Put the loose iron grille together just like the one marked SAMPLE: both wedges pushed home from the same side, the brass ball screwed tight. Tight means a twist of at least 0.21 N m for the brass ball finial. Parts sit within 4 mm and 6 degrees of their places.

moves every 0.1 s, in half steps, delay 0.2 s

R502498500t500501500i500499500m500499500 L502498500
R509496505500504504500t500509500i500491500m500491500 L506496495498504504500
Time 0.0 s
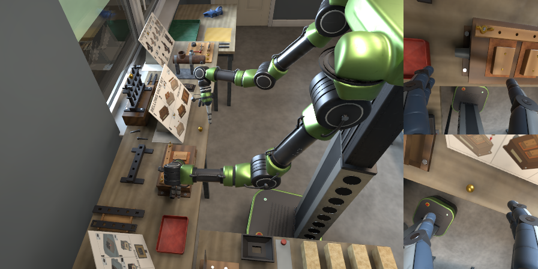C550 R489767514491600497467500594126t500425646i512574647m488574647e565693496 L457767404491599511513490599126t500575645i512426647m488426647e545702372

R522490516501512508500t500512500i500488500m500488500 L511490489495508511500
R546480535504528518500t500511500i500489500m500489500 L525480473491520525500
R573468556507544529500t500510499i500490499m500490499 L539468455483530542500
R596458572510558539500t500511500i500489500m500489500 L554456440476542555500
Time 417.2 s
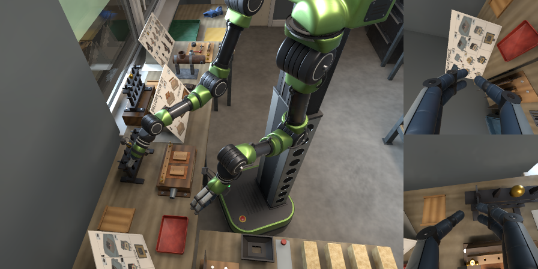C550 R400745421442581508514500599022t500480645i512519647m488519647e503694488 L483719348433555451540583539012t500515646i512486647m488486647e578703418

R396490522495500507500
R404498521495500507500
R432516518494500505500
R461532512
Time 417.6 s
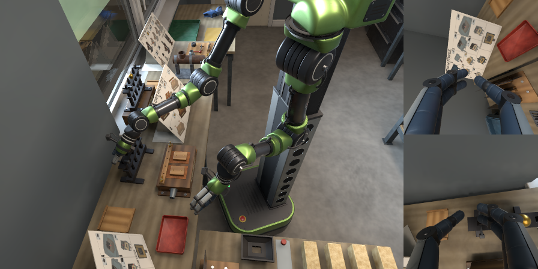C550 R382743424440579506515504599022t500480645i512519647m488519647e492688485 L483719348433555451540583539012t500515646i512486647m488486647e578703418

R487546507498500502500
R498548504
R504542504
R506534503
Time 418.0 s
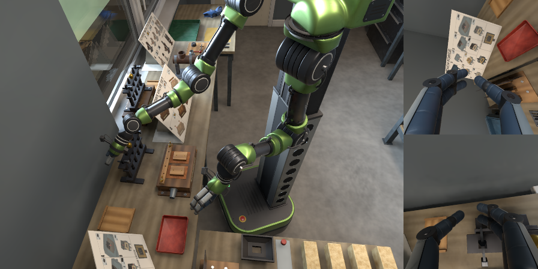C550 R375749426438579504514506599022t500480645i512519647m488519647e484682484 L483719348433555451540583539012t500515646i512486647m488486647e578703418

R504522502
R504512502
R504504502
R504500502
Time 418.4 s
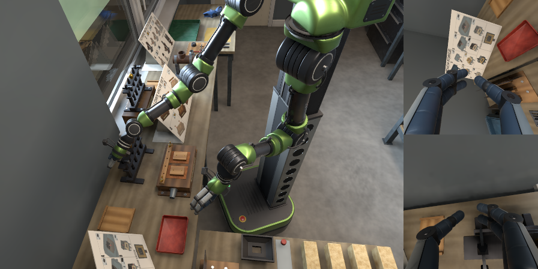C550 R375755426438578504514506599022t500480645i512519647m488519647e481680482 L483719348433555451540583539012t500515646i512486647m488486647e578703418

hold
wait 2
R506498497
R511498495
R513498494
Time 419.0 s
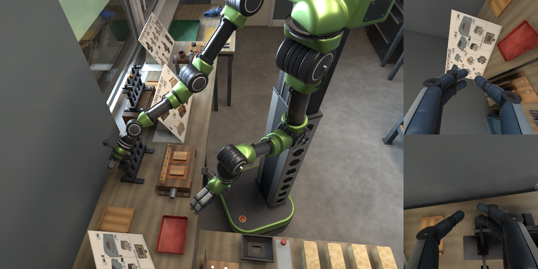C550 R375755426438578504514506599022t500480645i512519647m488519647e481680482 L483719348433555451540583539012t500515646i512486647m488486647e578703418

R514498496
R510498501
R510498501
R508498501
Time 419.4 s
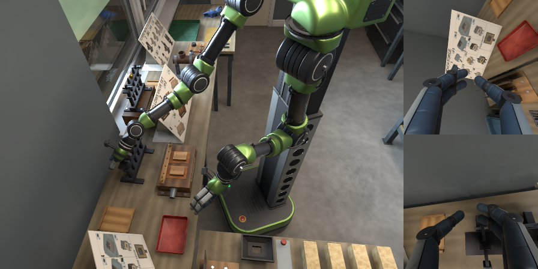C550 R377755425438578504514506599023t500480645i512519647m488519647e482681482 L483719348433555451540583539012t500515646i512486647m488486647e578703418

R510498501
R510498501
R510498501
R508498499
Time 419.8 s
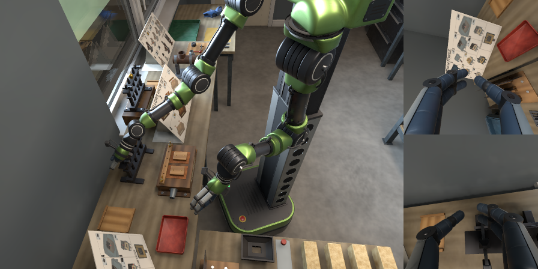C550 R378755425438578504514506599023t500480645i512519647m488519647e484682482 L483719348433555451540583539012t500515646i512486647m488486647e578703418

hold
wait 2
R506498501
R508498501m500498500
R510498499
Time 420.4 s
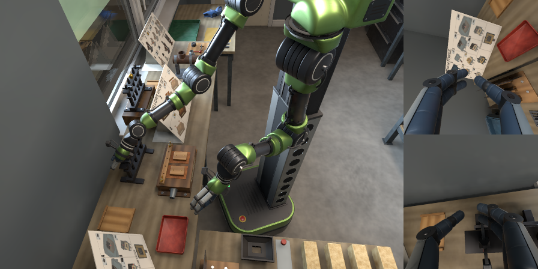C550 R378756424438578504514506599023t500480645i512519647m488520647e485682483 L483719348433555451540583539012t500515646i512486647m488486647e578703418

R510498499
hold
Rm500497499
Rm500496498
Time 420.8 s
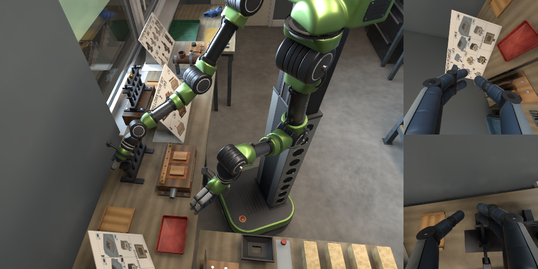C550 R379755424438578504514506599023t500480645i512519647m488521648e485683483 L483719348433555451540583539012t500515646i512486647m488486647e578703418

hold
hold
Rm500499500
Rm500501500
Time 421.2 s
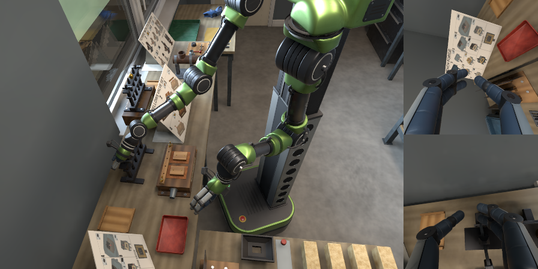C550 R380756424438579504514506599022t500480645i512519647m488518646e486683483 L483719348433555451540583539012t500515646i512486647m488486647e578703418

hold
R502498502
Rm500501501
hold
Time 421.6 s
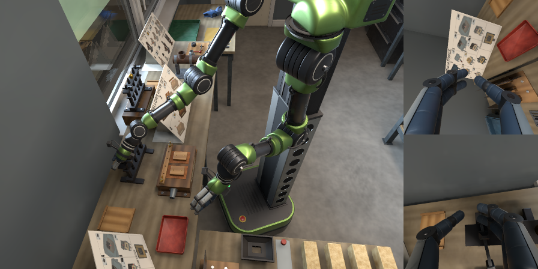C550 R380756424438578504514506599022t500480645i512519647m488518646e486683483 L483719348433555451540583539012t500515646i512486647m488486647e578703418

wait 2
R498496502
R494494503
R490484503
R490470505
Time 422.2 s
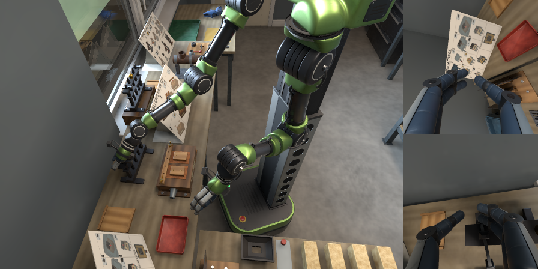C550 R380756424438578504514506599023t500480645i512519647m488519647e486683483 L483719348433555451540583539012t500515646i512486647m488486647e578703418

R492450505
R502438504
R528444499502500500500
R558462494504500498500
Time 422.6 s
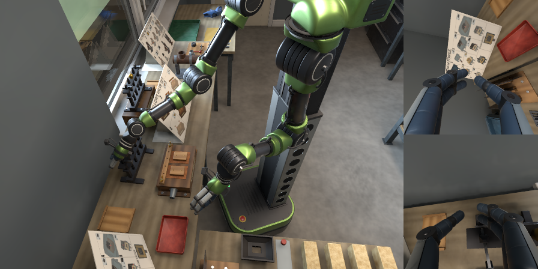C550 R378751424438578504514506599023t500480645i512519647m488519647e485683483 L483719348433555451540583539012t500515646i512486647m488486647e578703418

R587482488506500495500
R607498486506502495500
R613512488506502495500
R603524489506502495500
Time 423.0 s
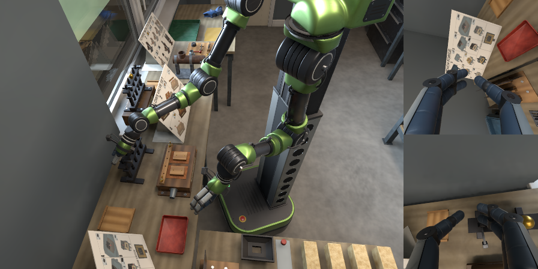C550 R386744423439579505514504599023t500480645i512519647m488519647e493689486 L483719348433555451540583539012t500515646i512486647m488486647e578703418

R576540494
R548554499504500498500
R522558502
R508552503
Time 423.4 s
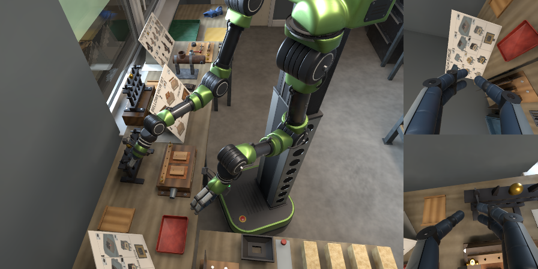C550 R404747421441581508515501599023t500480645i512519647m488519647e505695489 L483719348433555451540583539012t500515646i512486647m488486647e578703418

R500536504
R498520502
R498508502
hold
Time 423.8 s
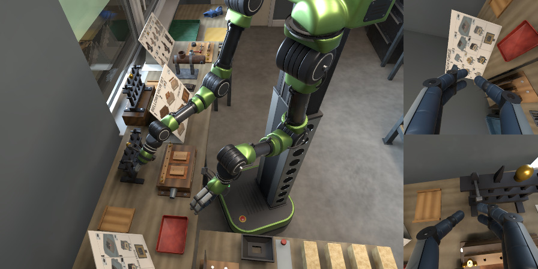C550 R406757421442581509515499599023t500480645i512519647m488519647e506696489 L483719348433555451540583539012t500515646i512486647m488486647e578703418

hold
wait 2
R498500504
R496500504
R494500505
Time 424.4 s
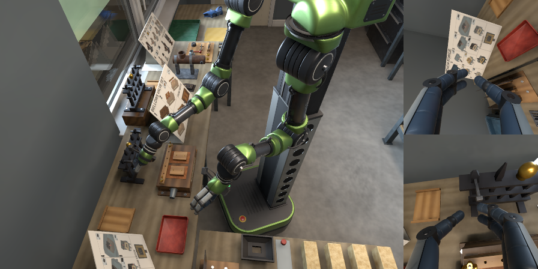C550 R406758421442581509515499599023t500480645i512519647m488519647e505695489 L483719348433555451540583539012t500515646i512486647m488486647e578703418

R492498501
R492496499
R490496499
R492498499
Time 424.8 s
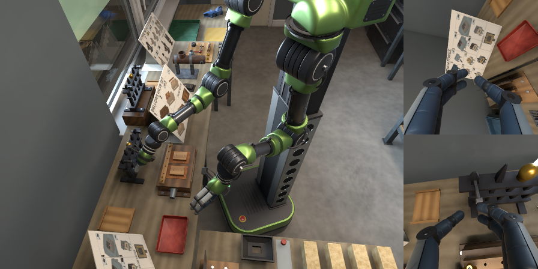C550 R405759422442581509515499599023t500480645i512519647m488519647e505695488 L483719348433555451540583539012t500515646i512486647m488486647e578703418

R492498499
R492496499
R494496501
R494498503
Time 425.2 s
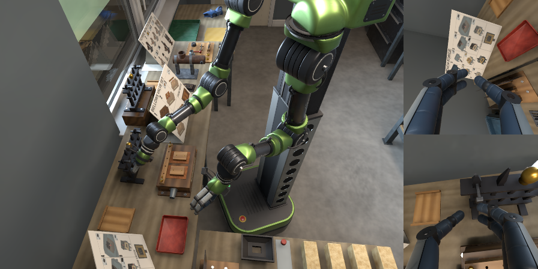C550 R403758421442581509515499599023t500480645i512519647m488519647e503694487 L483719348433555451540583539012t500515646i512486647m488486647e578703418

hold
R496498502
R496498502
hold
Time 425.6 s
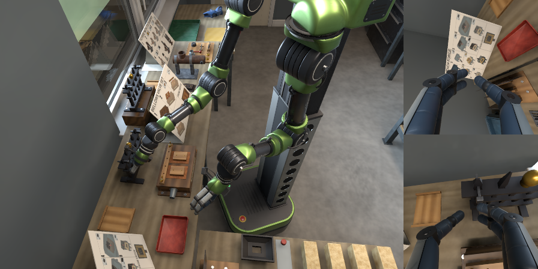C550 R401758421442581509515499599023t500480645i512519647m488519647e502693487 L483719348433555451540583539012t500515646i512486647m488486647e578703418

hold
Ri500500499
hold
hold
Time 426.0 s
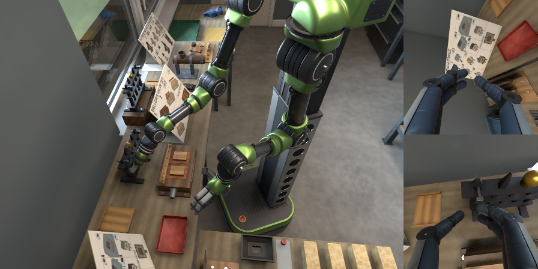C550 R401758421442581509515499599023t500480645i512519647m488519647e501693487 L483719348433555451540583539012t500515646i512486647m488486647e578703418

hold
hold
Ri500500501
hold
hold
hold
hold
hold
Ri500501500
hold
hold
hold
hold
hold
hold
hold
Ri500501501
hold
hold
hold
hold
Ri500501500
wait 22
R504498502t500497500i500505500m500503500 Lt500503500i500497500m500498500
R506498501t500488500i500515500m500511500 Lt500511500i500489500m500489500
R512500501t500480500i500526499m500520500 Lt500519500i500481500m500481500
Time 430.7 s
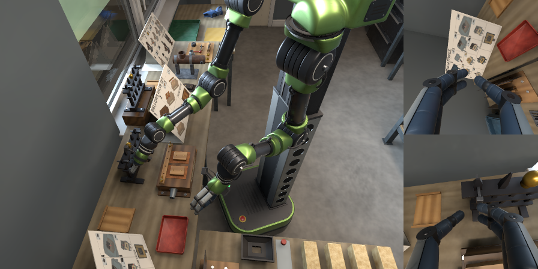C550 R401758421442581509515499599023t500480645i512519647m488519647e501693487 L483719348433555451540583539012t500515646i512486647m488486647e578703418

R516498500t500475500i500535497m500525499 Lt500525500i500475500m500475500
R524492501t500473500i500529499m500528500 Lt500527500i500472500m500472500
R532484500t500472500i500524500m500529500 Lt500528499i500471499m500471499
R541470506t500473500i500521501m500528500 Lt500528499i500471499m500471499
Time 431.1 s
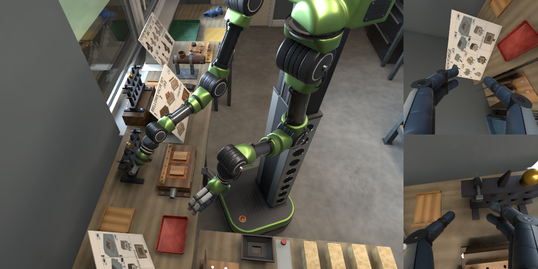C550 R403758421442581509515499599068t500458646i512547646m488540647e502694487 L483719348433555451540583539053t500536646i512466647m488466647e578703418

R544460515t500481500i500512502m500517500 Lt500526499i500474499m500476500
R542450534t500488499i500509500m500512499 Lt500517500
R536446552500500498500m500505499 Lt500509499i500491499m500490499
R530446571500500496500 Lt500503500i500497500
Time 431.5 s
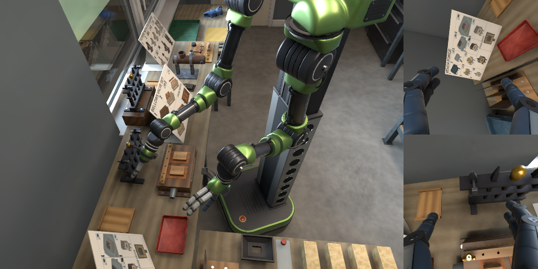C550 R409753422442581509515500599126t500428646i512571647m488570647e508697491 L483719348433555451540583539121t500570646i512431647m488432647e578703418

R525446580
R525446582500500496500 Lm500499500
R523448578
R519460562
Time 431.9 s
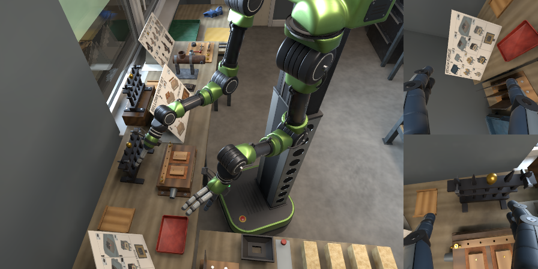C550 R415743434443582508514500599126t500425645i512573647m488574647e516701499 L483719348432555451540583539126t500575645i512426646m488426646e578703418

R513472543500502498500
R507486523
R503492510
R502498504
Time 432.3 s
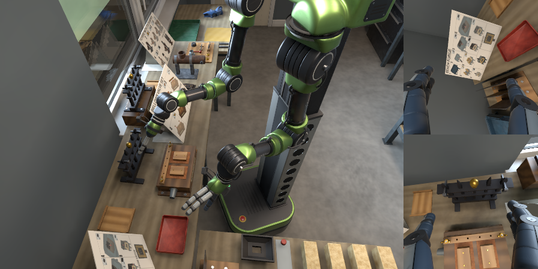C550 R417737444444583508515500599126t500425645i512574647m488574647e522703505 L483719348432555451540583539126t500575646i512426647m488426647e578703417

hold
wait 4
L502498504
hold
hold
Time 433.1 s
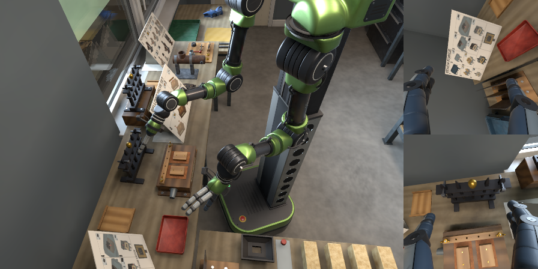C550 R418736445445583509515500599126t500425645i512574647m488574647e522703505 L483719348433555451540583539126t500575646i512426647m488426647e578703417

hold
hold
hold
hold
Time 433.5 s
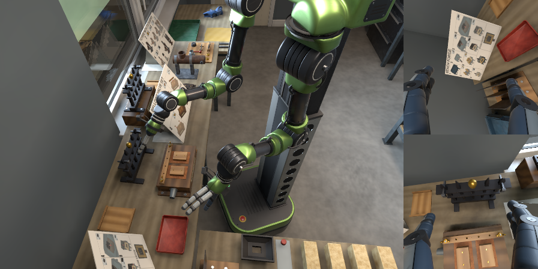C550 R418736445445583509515500599126t500425645i512574647m488574647e522703505 L483719348433555451540583539126t500575646i512426647m488426647e578703418

hold
hold
hold
hold
